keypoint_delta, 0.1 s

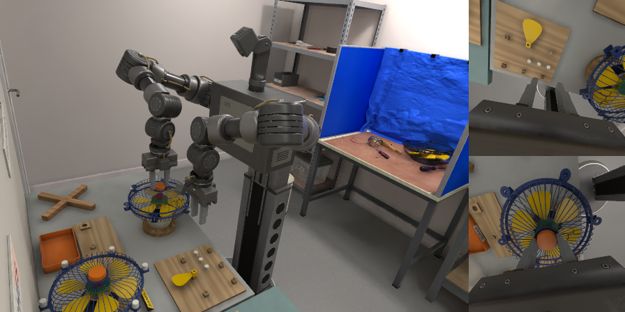R -201 582 954, 0 100 0, 83 0 56, 38. L -47 591 799, 0 100 0, -63 0 78, 36. Base. Camera 768, 5 42 91, 99 -11 0

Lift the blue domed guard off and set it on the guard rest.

R485477504509500505493500495 L499500501501500502498500500 B500500500
